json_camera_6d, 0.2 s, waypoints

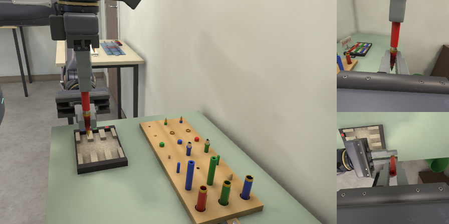R -152 -53 460, -7 90 43, 35 42 -84, 13. L -157 19 492, 35 42 -83, -93 10 -35, 10. Base. Camera 374, 6 -90 -43
{"right": {"position": [-0.152, -0.053, 0.460], "rotation": [0.933, -0.095, 0.346, 0.353, 0.422, -0.835], "gripper": 0.013}, "left": {"position": [-0.157, 0.019, 0.492], "rotation": [0.062, -0.900, -0.432, -0.933, 0.101, -0.345], "gripper": 0.010}, "base": [0.000, 0.000, 0.000]}

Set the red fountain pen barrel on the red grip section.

{"right": {"position": [-0.152, -0.049, 0.462], "rotation": [0.984, -0.020, 0.177, 0.168, 0.435, -0.885], "gripper": 0.000}, "left": {"position": [-0.157, 0.019, 0.492], "rotation": [0.062, -0.900, -0.431, -0.933, 0.101, -0.345], "gripper": 0.000}, "base": [0.000, 0.000, 0.000]}
